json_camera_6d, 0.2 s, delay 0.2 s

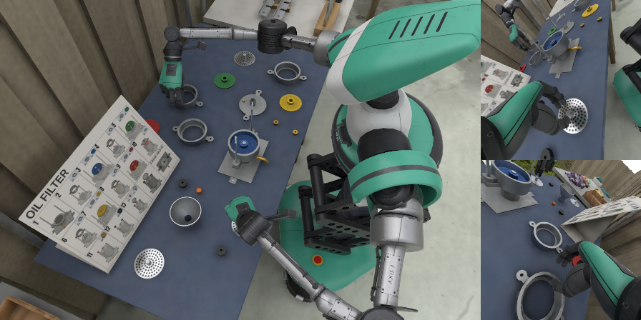R -217 -226 1269, 3 54 84, -13 84 -53, 34, tips 15 22 124, 24 72 125, 6 71 125, -10 40 66, -21 39 59. L 17 175 1041, 1 52 85, 31 81 -50, 24, tips 15 -27 124, 24 -66 125, 6 -66 126, -10 -40 66, -21 -39 60. Base. Camera 1810, -1 -52 -85
{"right": {"position": [-0.217, -0.226, 1.269], "rotation": [0.991, 0.092, -0.094, -0.128, 0.838, -0.531], "gripper": 0.034, "thumb": [0.015, 0.022, 0.124], "index": [0.024, 0.072, 0.125], "middle": [0.006, 0.071, 0.125], "ring": [-0.010, 0.040, 0.066], "little": [-0.021, 0.039, 0.059]}, "left": {"position": [0.017, 0.175, 1.041], "rotation": [0.951, -0.269, 0.156, 0.310, 0.809, -0.500], "gripper": 0.024, "thumb": [0.015, -0.027, 0.124], "index": [0.024, -0.066, 0.125], "middle": [0.006, -0.066, 0.126], "ring": [-0.010, -0.040, 0.066], "little": [-0.021, -0.039, 0.060]}, "base": [0.000, 0.000, 0.000]}

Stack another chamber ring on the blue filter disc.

{"right": {"position": [-0.218, -0.222, 1.276], "rotation": [0.992, 0.097, -0.087, -0.128, 0.842, -0.524], "gripper": 0.034, "thumb": [0.015, 0.023, 0.124], "index": [0.024, 0.071, 0.125], "middle": [0.006, 0.071, 0.125], "ring": [-0.010, 0.040, 0.066], "little": [-0.022, 0.039, 0.060]}, "left": {"position": [0.017, 0.175, 1.041], "rotation": [0.951, -0.268, 0.156, 0.310, 0.809, -0.499], "gripper": 0.024, "thumb": [0.015, -0.027, 0.124], "index": [0.024, -0.065, 0.125], "middle": [0.006, -0.066, 0.126], "ring": [-0.010, -0.040, 0.065], "little": [-0.021, -0.039, 0.060]}, "base": [0.000, 0.000, 0.000]}
